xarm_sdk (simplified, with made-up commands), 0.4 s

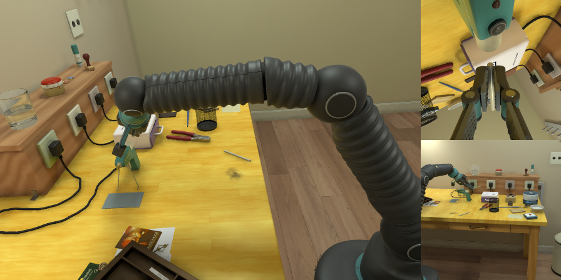R 724 247 113, 65 -32 -69, 72 55 43, 5. Camera 95 628 489, 58 -63 -52, -77 -64 -8
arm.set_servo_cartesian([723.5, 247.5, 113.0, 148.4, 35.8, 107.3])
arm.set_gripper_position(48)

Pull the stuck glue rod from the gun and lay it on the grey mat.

arm.set_servo_cartesian([697.5, 254.5, 126.9, 148.5, 27.3, 97.4])
arm.set_gripper_position(0)
